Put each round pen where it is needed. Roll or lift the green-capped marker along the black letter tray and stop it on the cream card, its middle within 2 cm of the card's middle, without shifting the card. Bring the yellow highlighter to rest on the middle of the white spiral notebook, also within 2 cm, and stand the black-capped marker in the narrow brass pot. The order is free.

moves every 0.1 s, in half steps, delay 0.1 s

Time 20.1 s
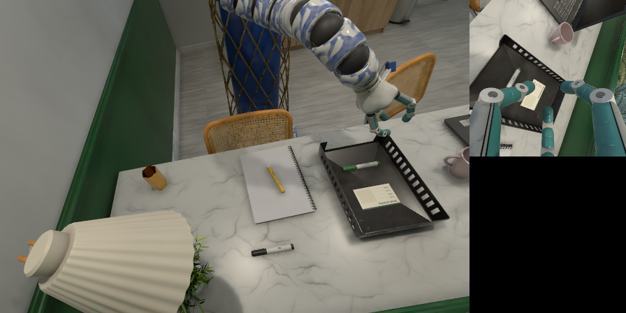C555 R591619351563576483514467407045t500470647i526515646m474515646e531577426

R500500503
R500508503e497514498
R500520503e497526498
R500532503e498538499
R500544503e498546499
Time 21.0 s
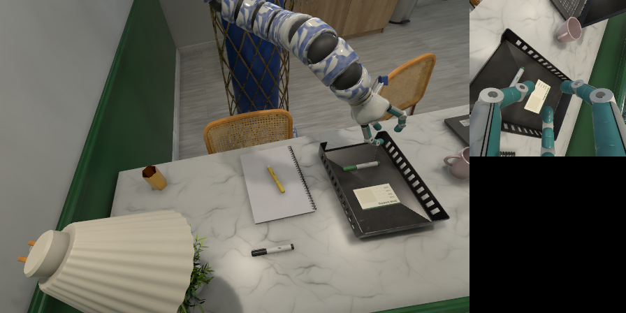C555 R591631351563576483514467407045t500470647i526515646m474515646e530587426

R502544501e500546500
R500544503e500546500
R499546502e498546499
R500542503e500544500
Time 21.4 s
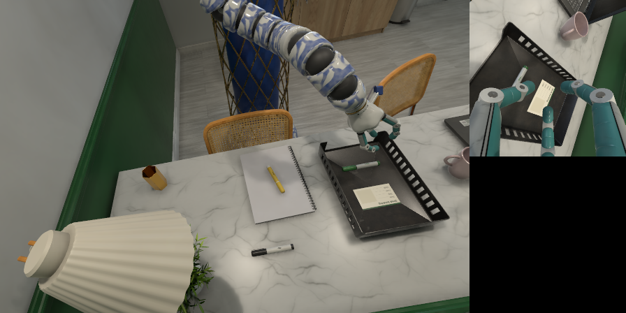C555 R591639351563576483514467407045t500470647i526515646m474515646e530595426

R502544501e500546500
R502544501e501546498
R499548502e498548499
R499542502e500544500
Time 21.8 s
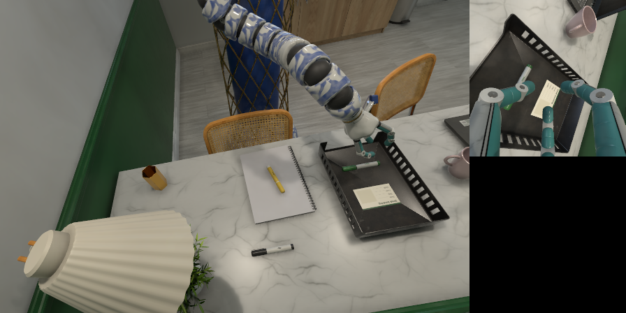C555 R591647351563576483514467407045t500470647i526515646m474515646e530603426

R500544503e500546500
R502544501e500546500
R502546501e498548499
R500542503e500544500
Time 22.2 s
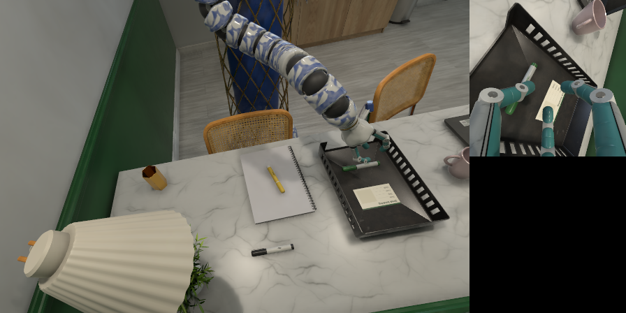C555 R591655351563576483514467407045t500470647i526515646m474515646e530612426

R500542503e500544500
R500542503e500544500
R500544500e498546499
R500542500e500544500
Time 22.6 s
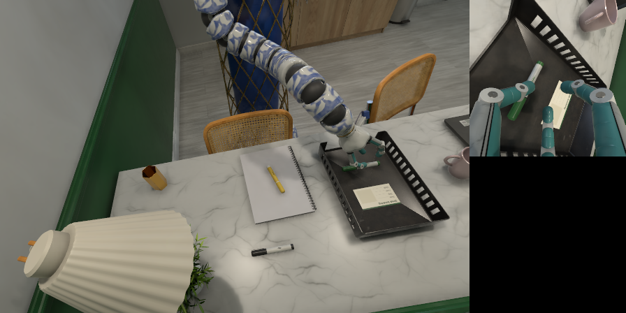C555 R591663351563576483514467407045t500470647i526515646m474515646e530619426

R500536503e503542500
R500524503e503532500
R500512503
hold
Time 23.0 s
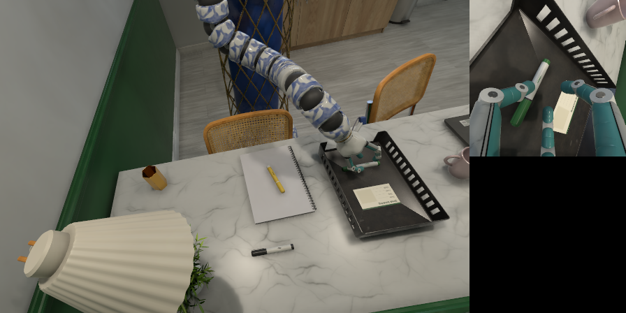C555 R591669351563576483514467407045t500470647i526515646m474515646e531627426

hold
R503502502
R512512504
R521526506
R521536506
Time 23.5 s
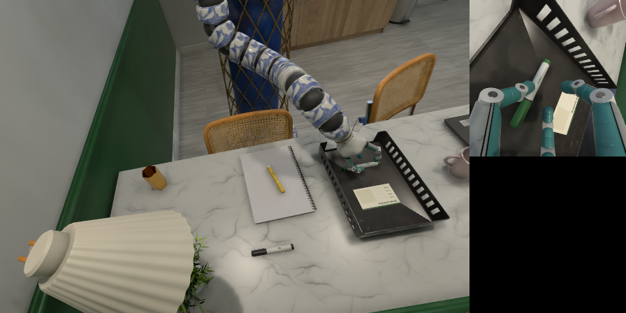C555 R591670351563576483514467407045t500470647i526515646m474515646e531628426

R515538504
R506532502
R502526501t500506500i496497500m505497500
R500516503t500512500i490494500m510494500
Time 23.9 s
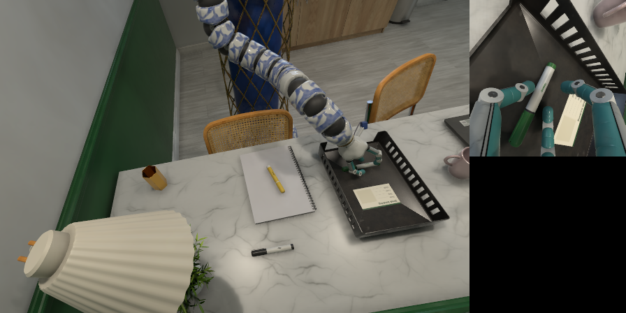C555 R594676351563576483514468406045t500470647i526515646m474515646e531631426

R499508504t500512500m510494500
R498506503t500501500i499499500m502499500
Rt500504499i494497498m506496498
R497502500t500506497i491495495m510494495
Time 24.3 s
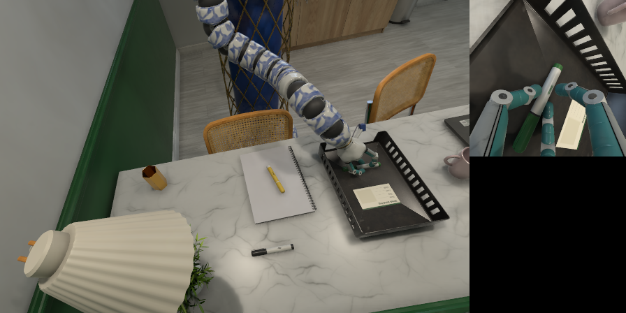C555 R594679352563576483514467406024t500482646i518510646m483511647e530632427

R497502500t500508497i488493495m511493495
R497502500
R499502502i496498499m507494497
R499504502m505493497
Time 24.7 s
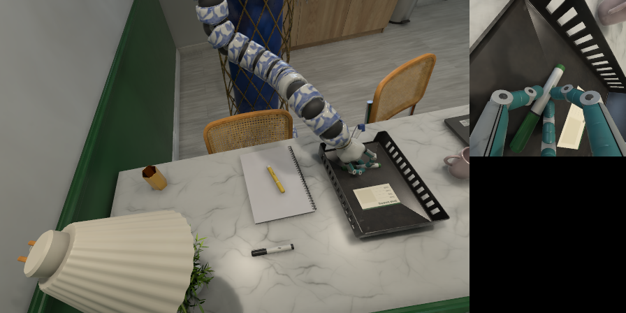C555 R594679352563576483514467406015t500484645i511507643m487510645e530632427

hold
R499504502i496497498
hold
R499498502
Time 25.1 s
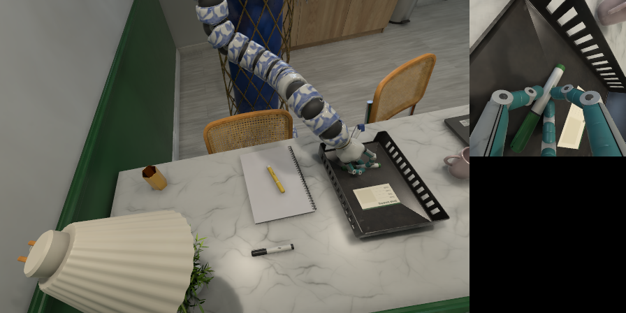C555 R593679352563575483514467407015t500484645i512507643m487510645e530632427

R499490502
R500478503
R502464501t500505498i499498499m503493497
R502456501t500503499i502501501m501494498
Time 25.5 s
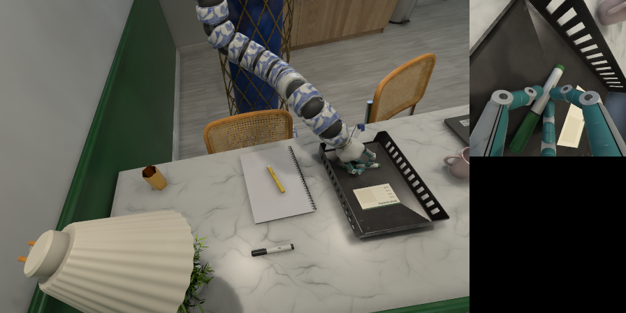C555 R593678352563576483514467406013t500484645i510506642m487510645e530632427

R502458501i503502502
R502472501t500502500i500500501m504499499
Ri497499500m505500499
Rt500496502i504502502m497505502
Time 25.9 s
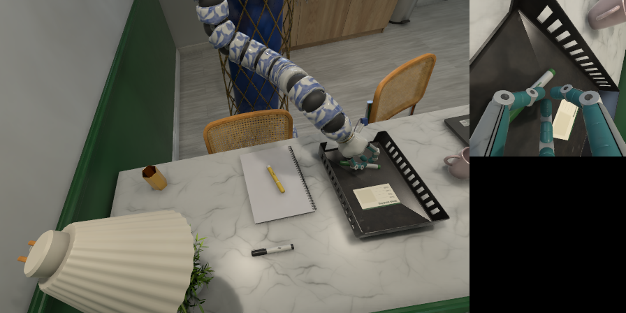C555 R593671352563576483514467407010t500487644i511506644m488504643e531628427

Rt500499501i500500501m500501501
Rt500496502i504503503m495503503
R496498505t500499501i501501501m498501502
R487492510t500495501i505503501m495503502
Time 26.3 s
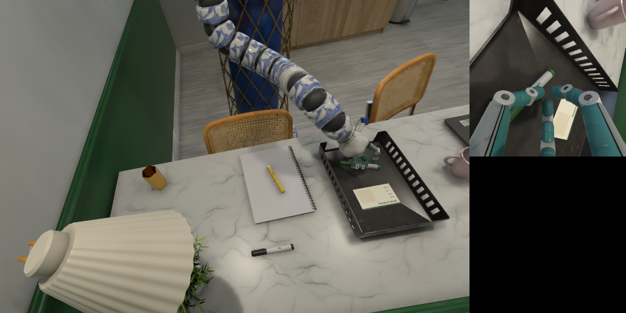C555 R593671352563576483514467407012t500486645i512507645m489507644e531628427

R478490516t500490501i509505501m491505501
R483490512t500488501i511506501m489507501
Rm491505500
Rt500495500
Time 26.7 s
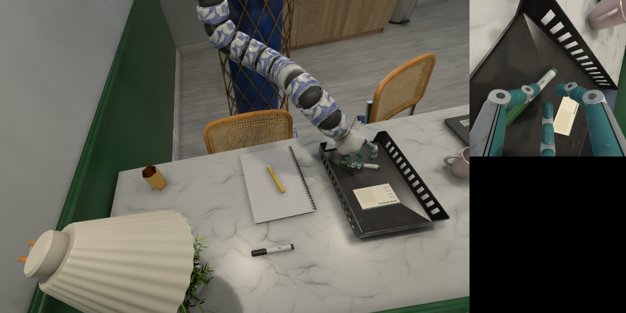C555 R590669354563576483514467407030t500476647i520511646m481511646e531628429

hold
R500498503i501501500
R503502502
R513516500
R520528497
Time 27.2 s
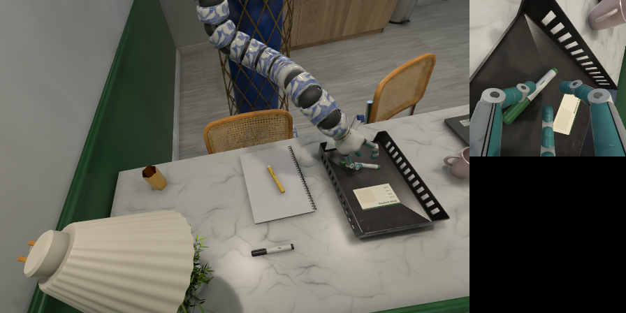C555 R590669354563576483514467407041t500471647i524514647m476514646e531628429

R517536498
R508534499
R503532500
R503526502t500509500i493495500m507496500
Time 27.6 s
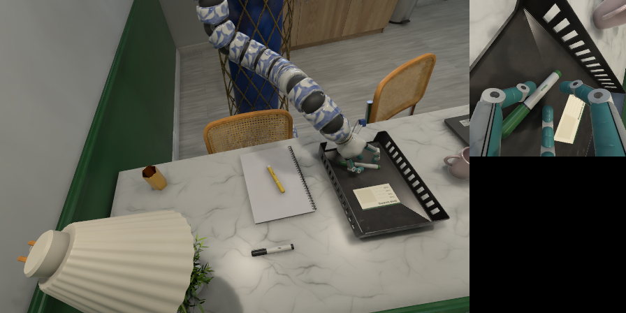C555 R593675353563576483514468406041t500471647i525514647m476514646e531630428

R500516503t500503499i497498499m502499499
Rt500505498i493496497m507496498
R497504500t500507497i488494495m511494496
R496504502t500507498i489494496m511494496
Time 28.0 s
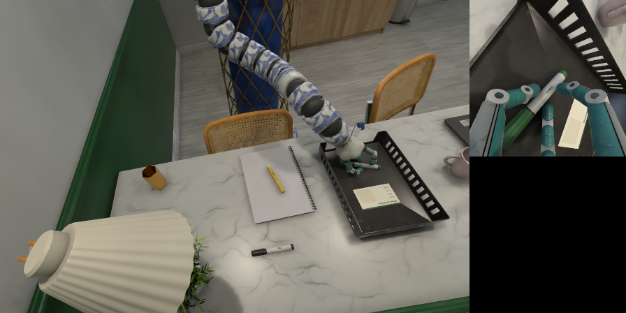C555 R593678353563576483514467406030t500478645i520511646m480512645e530632428

R496502502t500506499
R496500502t500502500i498499500m502498499
R499502502
R499504502t500503499i498499500m503496499
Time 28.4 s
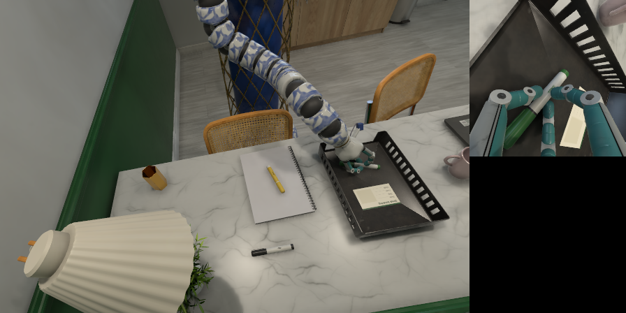C555 R593679353563576483514467407015t500483644i512507643m487509644e530633429

Ri497498499m504495498
R499502502t500504499
R499496502
R499488502
R502474501t500505498i495497498m505494497
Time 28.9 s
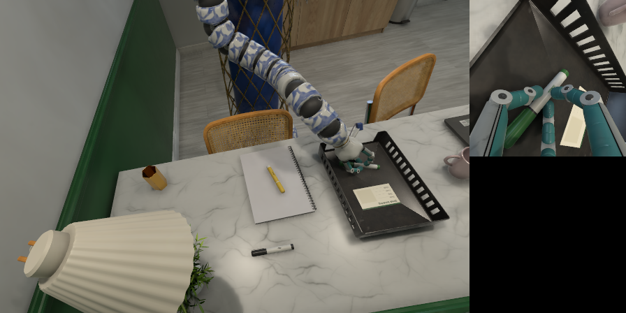C555 R592679353563576483514467406015t500483645i511507643m487509644e530633429

R502462501t500504499i499499500m503495499
R503456502t500501500i504502502m500497500
R502460501t500502500m500496500
R502474501i502501501m501497499
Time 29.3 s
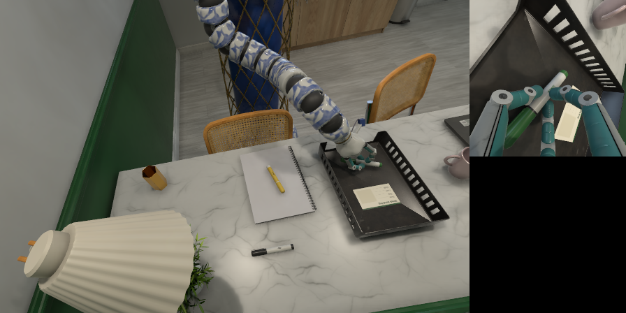C555 R593673353563576483514467407015t500483645i511506643m486509645e531630429

Rt500502499i501500500m501498499
Rt500503499i499499500m502498499
hold
hold
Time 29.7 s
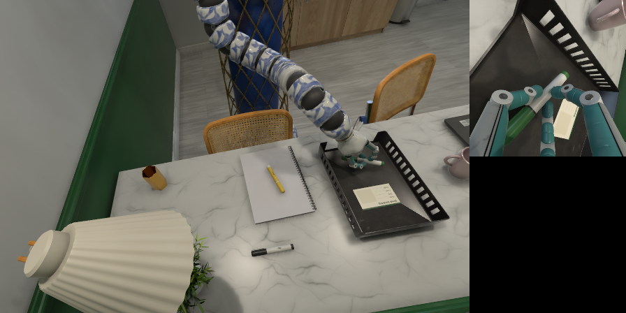C555 R593671353563576483514467407016t500483645i512507644m485508645e532629428

R503498477
R507498448
R512494418i499500500m504497498
R516494406t500503499i498499500m505496498
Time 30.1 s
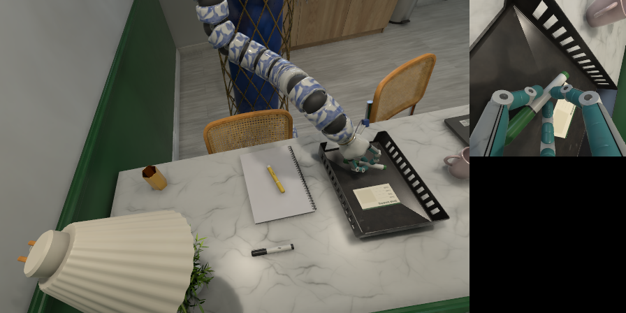C555 R593671348563576483514468406015t500483646i512506644m485509646e531628424

R514492402t500505498i496498499m507495497
R511500413t500506498i496498498
R509504419t500507497i496497497m508494496
R508514433m508493495
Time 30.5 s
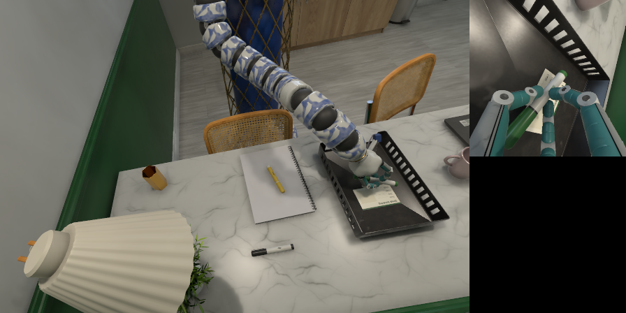C555 R596671331562576483514468406012t500484646i508505643m486509645e525624405

R503524450t500508497i497498499m509492495
R501534473i498499500m508491495
R500530487
R502528501t500505498i499500500m505494497
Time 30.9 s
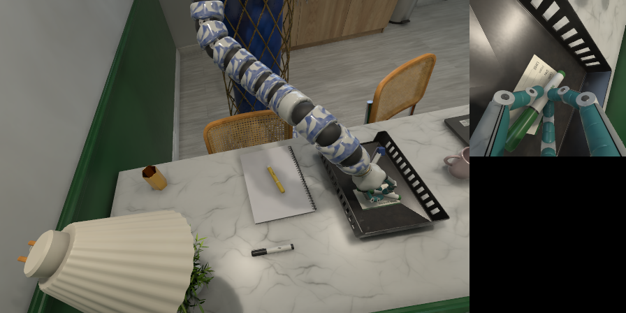C555 R597675323563576483514467407010t500485646i507504643m487509645e518621392

Rt500501499i500500499m501499499
Rt500498500i502501500m499501500
R500500500t500498500
hold
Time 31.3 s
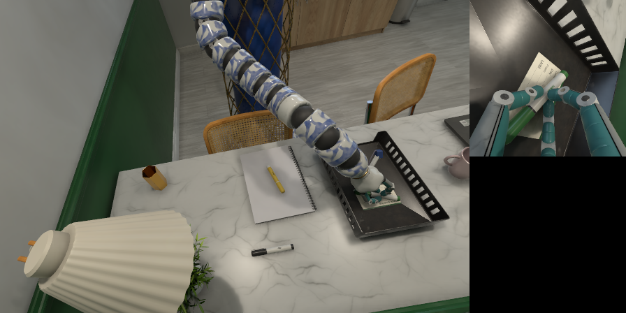C555 R597678323563576483514467406012t500484646i508504642m486510645e517622392

hold
Rt500497500i503501500m497502500
R502496501t500496500
R503494500t500494500i506504501m495502500
R504492501i508505502
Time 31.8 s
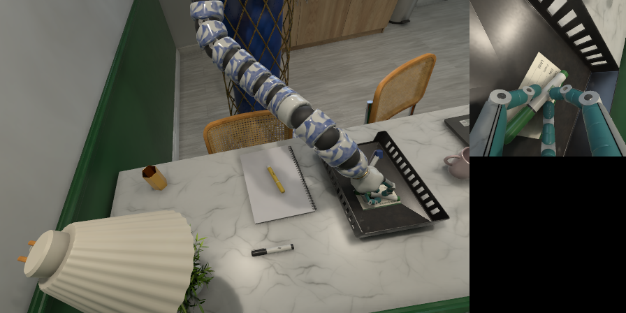C555 R597678323563576483514467407019t500480646i511506643m484511645e517622391

Rt500497501i508505503m496501501
Rt500498501i507504503
hold
R502498501
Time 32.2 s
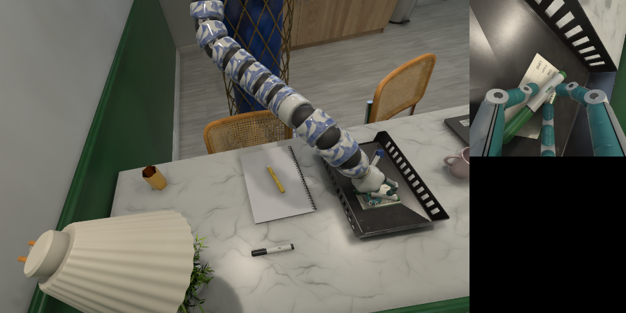C555 R597677323563576483514467407031t500476647i519511646m480512646e517622391

hold
Ri501501500m499500500
R502492501t500497500i503502500m497501500
R499472502500504500500
R496450499500510500500t500496500i504502500m496502500
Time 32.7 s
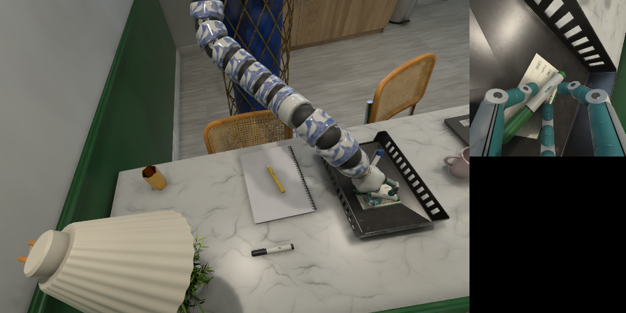C555 R597676323563576483514467406035t500474647i522513646m478513646e517621391

R485432496498522499500t500497500
R472426491500532500500t500496500i504502500m496503500
R451424478498546499500m497502500
R432432471498554499500t500496500i504502500m496502500
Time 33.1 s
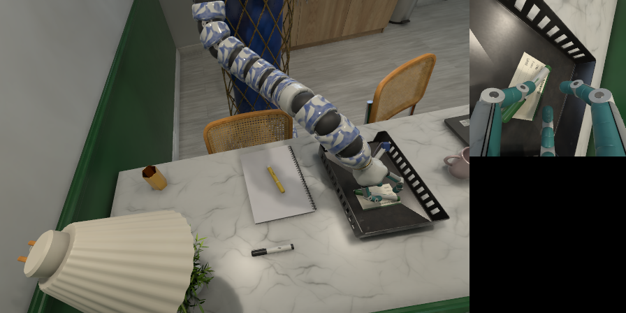C555 R594665321561575474500467406044t500470647i526515646m474515646e522620398

R421448468498560499500i503502500
R417458464498564499500m498501500
R418466463498566499500
R419474461497568500500
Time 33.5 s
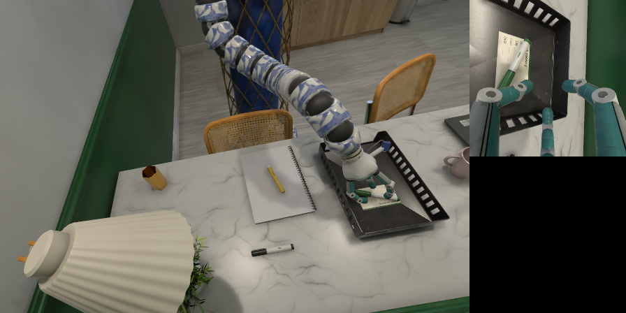C555 R579656314549574454467467411051t500467647i529517646m471517646e527621407

R421482462497568500500
R419486461497570500500
R419488461497570500500
R421492462497568500500
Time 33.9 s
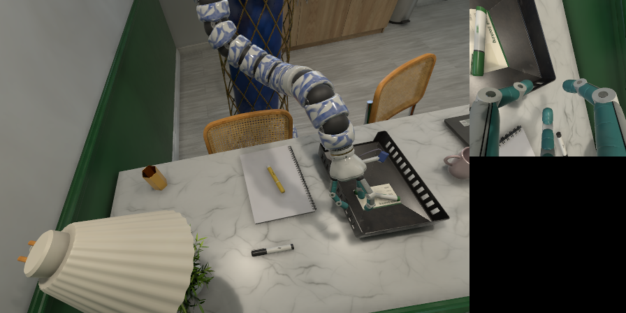C555 R564652307527574438434467432051t500466647i529517646m471517646e530622412

R421496462496568502500
R421498462496568502500
R420498460496568502500
R419502458497568500500
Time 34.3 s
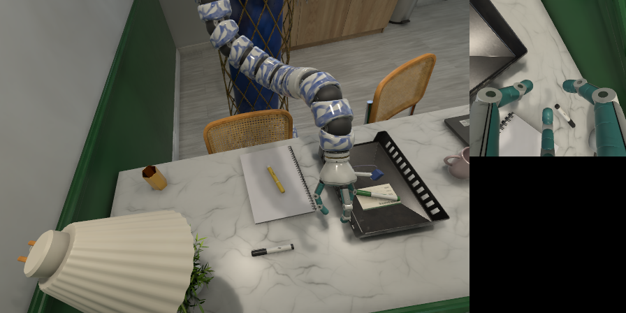C555 R549652300500573432413466464051t500466647i529517646m471517646e532623409

R419510458497566500500
R416514459497564500500
R417522457497562500500
R414530458499562502500
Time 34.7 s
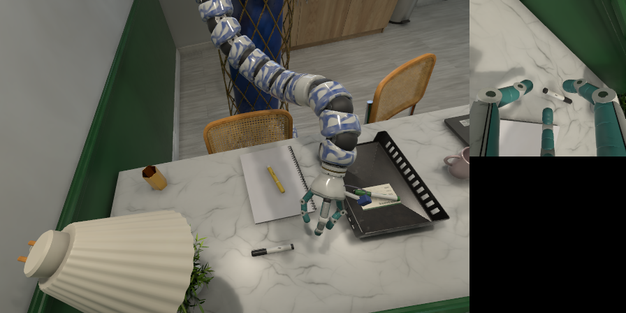C555 R534655292473572436406465501051t500466647i529517646m471517646e532621399

R423540459499556502500
R433550467499548502500
R450558477498538499500
R471558488498528499500
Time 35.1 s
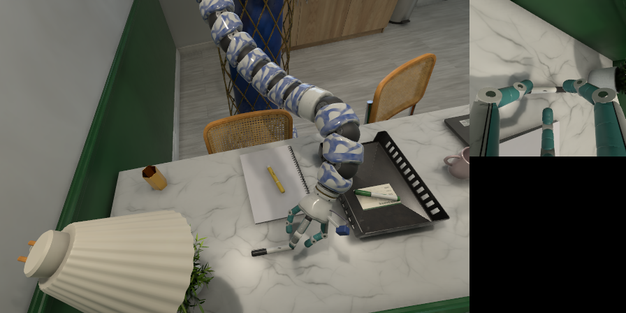C555 R520663285452571448412464532051t500466647i529517646m471517646e529617385

R487544498
R497522500
R499506502501502498500
R499500502
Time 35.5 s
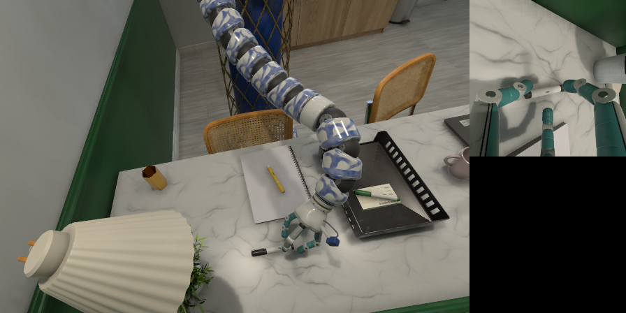C555 R517670284447570452416464541051t500466647i529517646m471517646e529615379

hold
hold
R495506496
R487520490
R484530488
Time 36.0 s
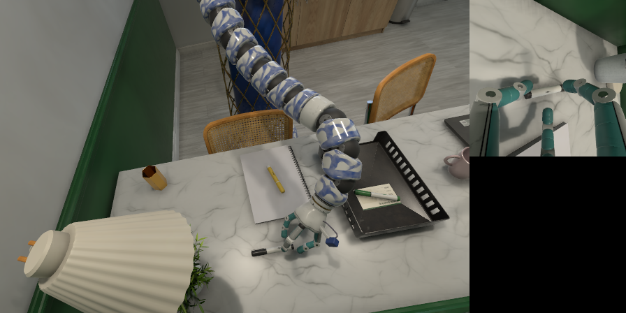C555 R517670284447571453416465541051t500466647i529517646m471517646e528614379

R490536493
R497534498
R500526500t500502500i499499500m501500500
R500518503t500513500i490494500m510494500
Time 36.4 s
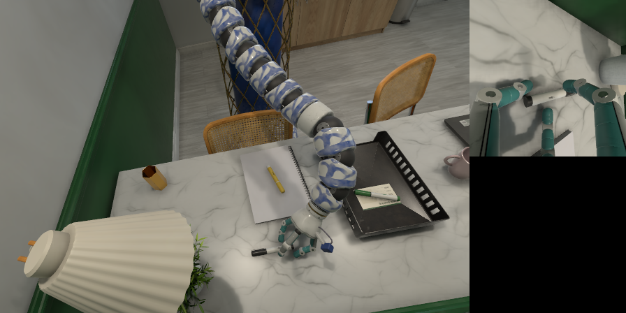C555 R514676282447571453416464541051t500466647i529517646m471517646e527615376

R502510504
R502506504t500512500i490494500m510494500
Rm505497500
R503502502t500504500i496497500m504497500
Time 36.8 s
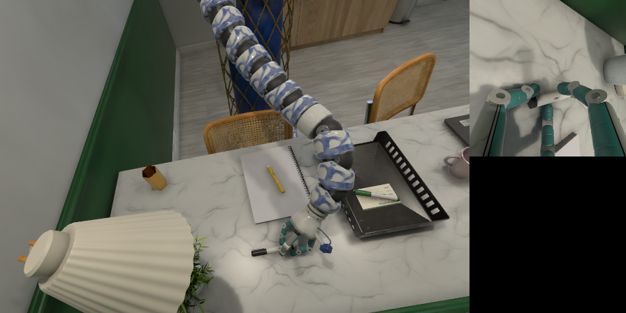C555 R515679282447571453416465541029t500479647i521512647m480512647e527615376

Rt500501500i498499500m501499500
R505502504t500505498i494497497m506496497
R504502505t500509496i489494494m512492494
R504502505t500512494i485492492m516489491
